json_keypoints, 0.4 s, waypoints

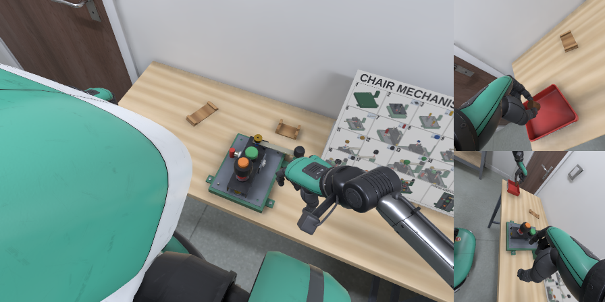R 325 -172 1043, 1 1 -100, 51 86 1, 42, tips 15 7 124, 15 86 126, 6 43 74, -10 40 66, -21 39 59. L 419 413 899, 0 -1 -100, -100 0 0, 8, tips 15 -30 124, 16 -60 126, 7 -46 63, -10 -43 56, -22 -42 51. Base. Camera 9 -166 1664, 49 23 -84, 41 -91 -1
{"right": {"points": [323.8, -172.7, 1163.0, 308.7, -198.5, 1042.7, 340.6, -144.8, 1043.4], "thumb": [14.8, 7.2, 124.2], "index": [14.8, 86.2, 125.6], "middle": [6.4, 43.2, 74.2], "ring": [-10.2, 40.4, 65.8], "little": [-20.9, 38.5, 59.0]}, "left": {"points": [418.8, 414.1, 1019.4, 405.1, 412.9, 899.3, 432.9, 412.9, 899.4], "thumb": [15.4, -29.8, 124.2], "index": [16.1, -59.7, 125.7], "middle": [6.6, -45.6, 62.8], "ring": [-9.9, -43.4, 55.6], "little": [-22.0, -41.9, 51.1]}, "base": [0.0, 0.0, 0.000]}

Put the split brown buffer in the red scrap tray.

{"right": {"points": [323.7, -172.6, 1163.1, 308.6, -198.3, 1042.8, 340.4, -144.7, 1043.5], "thumb": [14.7, 7.4, 124.2], "index": [15.0, 85.8, 124.9], "middle": [6.4, 43.2, 74.4], "ring": [-10.3, 40.2, 65.8], "little": [-20.5, 38.6, 59.1]}, "left": {"points": [410.2, 409.0, 998.4, 400.2, 407.8, 878.4, 420.2, 407.8, 878.4], "thumb": [16.0, -40.8, 121.3], "index": [17.5, -49.5, 122.3], "middle": [6.6, -44.8, 63.4], "ring": [-10.0, -42.8, 55.8], "little": [-21.5, -41.5, 51.2]}, "base": [0.1, 0.1, 0.000]}
